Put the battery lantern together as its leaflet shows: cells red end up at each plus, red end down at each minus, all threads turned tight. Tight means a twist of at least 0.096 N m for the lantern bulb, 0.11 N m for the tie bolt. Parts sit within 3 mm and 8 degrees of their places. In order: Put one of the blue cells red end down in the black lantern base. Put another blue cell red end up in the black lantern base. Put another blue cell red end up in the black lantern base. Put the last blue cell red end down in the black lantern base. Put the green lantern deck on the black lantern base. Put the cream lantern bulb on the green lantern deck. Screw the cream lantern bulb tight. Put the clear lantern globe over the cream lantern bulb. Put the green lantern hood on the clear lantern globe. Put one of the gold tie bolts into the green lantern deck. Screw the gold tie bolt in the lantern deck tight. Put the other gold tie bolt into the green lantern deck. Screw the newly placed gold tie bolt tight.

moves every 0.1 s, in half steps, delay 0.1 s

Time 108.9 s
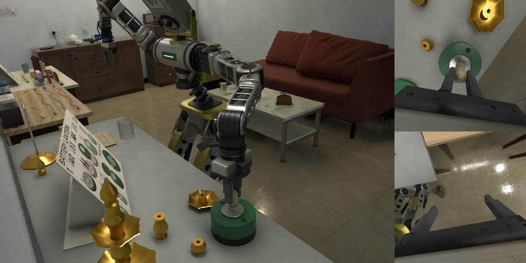C524 R371591698500600500439500580110e397507637 L515630422500600500574500568026e537567490

L500504500500560500500
L500504500500554500500e499496498
L500504500500552500500
L502504499500542500500
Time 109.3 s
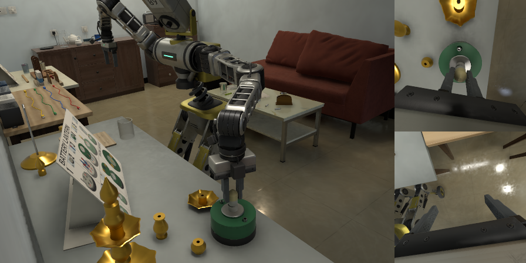C524 R371591698500600500439500580110e397507637 L515630422500600500596500527026e537567490

L502504499500522500500
hold
hold
L500502500500500500500
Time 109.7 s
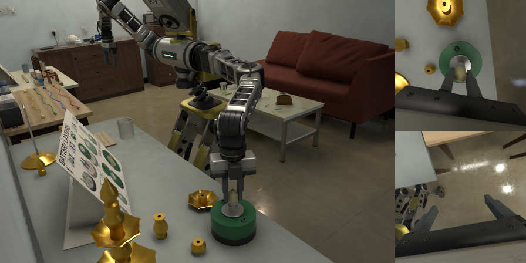C524 R371591698500600500439500580110e396507637 L515630422500600500600500508026e537567490

hold
hold
hold
L500500500
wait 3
L500500500500500500516
hold
hold
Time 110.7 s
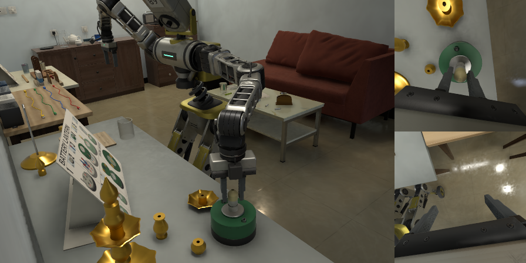C524 R371591698500600500439500580110e396507637 L515630422500600500600500508042e537567490

hold
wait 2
L500476500
L496454505500502500500
L482446533
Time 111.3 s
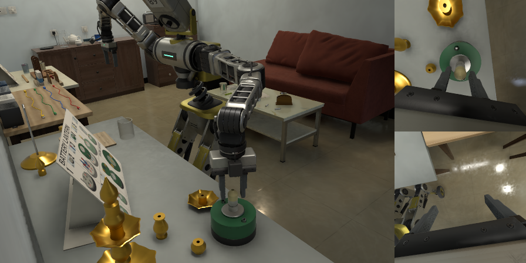C524 R371591698500600500439500580110e396507637 L515627422500600500600501508042e538566491

L467450563
L454466590500502500500
L444486604
L442496611503502500500
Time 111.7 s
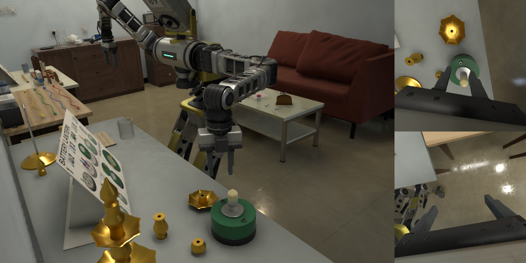C524 R371591698500600500439500580110e396507637 L507618437500600499600500506042e548564496

L440498612503502500500
L440498612503502500500
L440498612503504500500
L439498613
